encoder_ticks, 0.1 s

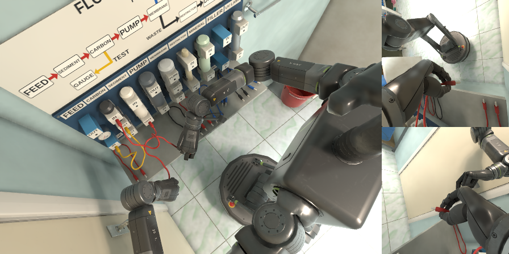R joints 65 9 -78 88 -86 53 123, 363 173 142, 12 30 -95, -49 85 21, 7, tips 16 35 124, 23 57 125, 6 55 125, -10 43 56, -22 42 51. L joints 56 78 -60 115 -77 84 47, 352 333 163, 50 -15 -85, 83 36 42, 6, tips 14 -35 124, 24 -56 126, 7 -57 125, -10 -43 56, -22 -42 51. Torso joints 378. Base. Camera 151 279 972, 31 -23 -92, -79 -61 -11
2785,2154,1162,3054,1065,2654,3449,7,16,35,124,23,57,125,6,55,125,-10,43,56,-22,42,51,2689,2941,1367,3358,1167,3001,2584,6,14,-35,124,24,-56,126,7,-57,125,-10,-43,56,-22,-42,51,378,0,0,2048

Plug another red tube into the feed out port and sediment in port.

2835,2160,1136,3178,913,2598,3353,0,18,51,119,22,47,122,5,49,122,-11,43,55,-21,42,51,2707,3018,1403,3431,1094,2980,2343,0,16,-54,118,22,-46,122,6,-50,122,-10,-42,56,-21,-41,51,378,0,0,2048
